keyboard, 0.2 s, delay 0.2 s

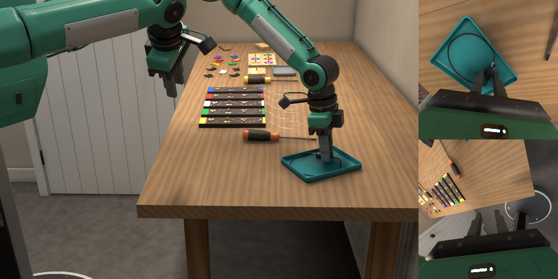R -83 296 935, 3 88 47, -34 45 -83, 30. L 273 517 1024, 14 99 -6, 45 -1 89, 22. Camera 541, -2 41 91, 100 4 0

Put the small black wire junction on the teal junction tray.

L> a6 r30 w2
